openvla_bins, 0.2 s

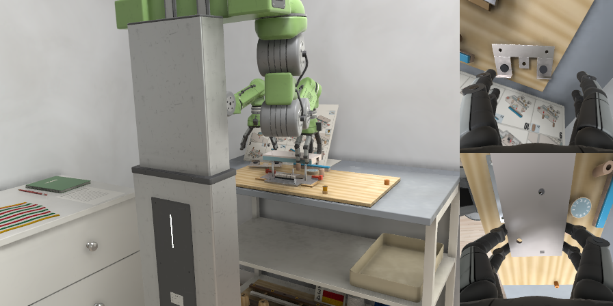R 299 15 1679, 4 98 21, 57 -19 80, 83, tips 18 -50 147, 18 49 147, -18 49 147, -18 -50 146. L 129 -28 1962, 4 98 21, -97 -1 24, 126, tips 18 74 147, 18 -74 146, -18 -74 147, -18 74 147. Base. Camera 485, -5 -98 -21

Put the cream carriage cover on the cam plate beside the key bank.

128 132 129 128 128 128 138 128 128 128 128 128 128 128 128 128 128 128 128 128 128 128 128 128 128 255 128 128 128 128 128 128 128 128 128 128 128 128 128 128 128
